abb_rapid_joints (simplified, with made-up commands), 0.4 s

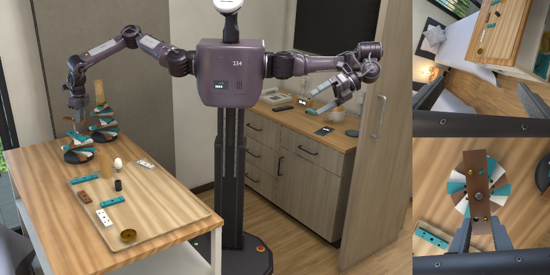R joints 61 129 -95 81 -63 16 -30, 30 -734 225, -5 -8 -100, -97 24 3, 29. L joints 92 100 -69 107 -77 60 158, 387 332 473, 20 -84 -50, -55 33 -77, 110. Torso joints 866. Base. Camera 1786 101 951, -91 -11 -41, -12 99 0
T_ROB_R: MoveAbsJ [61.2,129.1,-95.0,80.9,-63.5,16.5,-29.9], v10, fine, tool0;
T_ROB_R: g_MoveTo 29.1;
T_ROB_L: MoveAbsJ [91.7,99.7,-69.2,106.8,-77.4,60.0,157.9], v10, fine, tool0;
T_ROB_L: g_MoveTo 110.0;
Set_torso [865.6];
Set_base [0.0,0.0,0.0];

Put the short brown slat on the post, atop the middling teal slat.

T_ROB_R: MoveAbsJ [64.7,126.5,-102.2,77.6,-58.7,18.6,-30.6], v100, fine, tool0;
T_ROB_R: g_MoveTo 0.1;
Set_base [0.1,0.0,0.0];
